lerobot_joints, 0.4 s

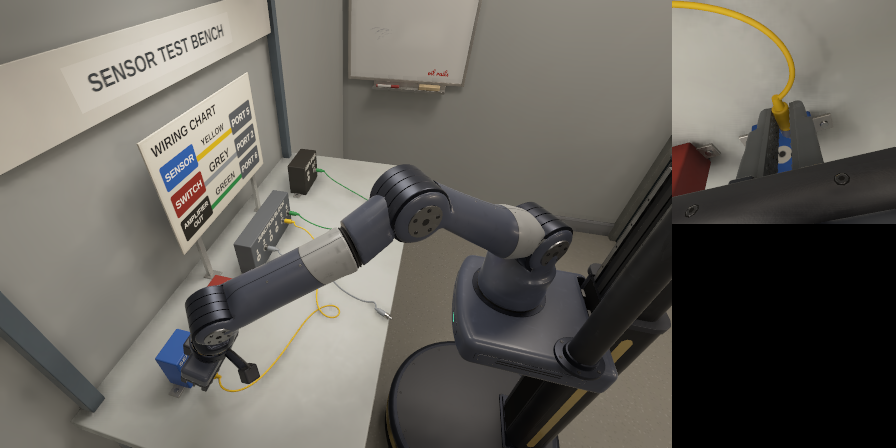R joints -38 66 39 -12 62 42, 631 390 937, 29 -1 -96, 0 100 -1, 12. Torso joints 535. Base. Camera 295 638 1583, 23 -73 -64, -96 -28 -2
{"j1.pos": -37.8, "j2.pos": 65.9, "j3.pos": 38.8, "j4.pos": -12.1, "j5.pos": 62.5, "j6.pos": 42.0, "grip.pos": 11, "t1.pos": 535.4, "forward.pos": 0.0, "left.pos": 0.0, "turn_left.pos": 0.0}

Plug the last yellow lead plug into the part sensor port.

{"j1.pos": -37.7, "j2.pos": 66.4, "j3.pos": 38.1, "j4.pos": -12.1, "j5.pos": 62.6, "j6.pos": 41.7, "grip.pos": 0, "t1.pos": 535.4, "forward.pos": -0.1, "left.pos": 0.0, "turn_left.pos": 0.0}
